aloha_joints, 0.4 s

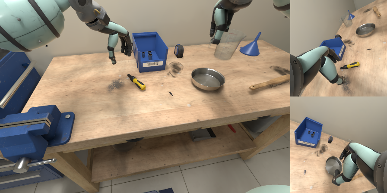R joints 106 60 -75 117 -108 106 -104, 506 -301 1126, 1 -1 -100, 89 -45 1, 25, tips 16 17 107, 17 70 108, 6 43 74, -10 40 66. L joints 95 23 -77 88 80 -70 20, 598 -15 1051, 0 1 -100, -69 72 0, 60, tips 15 -10 124, 21 -85 126, 4 -86 125, -12 -85 122. Torso joints 350. Camera 128 -15 1297, 70 -14 -70, -19 -98 0
[1.651, 0.399, -1.350, 1.536, 1.400, -1.215, 0.355, 0.63, 0.015, -0.010, 0.124, 0.021, -0.085, 0.126, 0.004, -0.086, 0.125, -0.012, -0.085, 0.122, 1.856, 1.042, -1.317, 2.048, -1.889, 1.846, -1.810, 0.26, 0.016, 0.017, 0.107, 0.017, 0.070, 0.108, 0.006, 0.043, 0.074, -0.010, 0.040, 0.066, 0.350]

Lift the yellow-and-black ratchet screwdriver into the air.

[1.517, 0.270, -1.350, 1.357, 1.488, -1.109, -0.042, 0.55, 0.015, -0.017, 0.124, 0.021, -0.080, 0.126, 0.004, -0.083, 0.125, -0.012, -0.083, 0.122, 1.901, 1.028, -1.461, 2.086, -1.910, 1.895, -1.556, 0.13, 0.017, 0.025, 0.106, 0.017, 0.066, 0.107, 0.006, 0.043, 0.074, -0.010, 0.040, 0.066, 0.349]
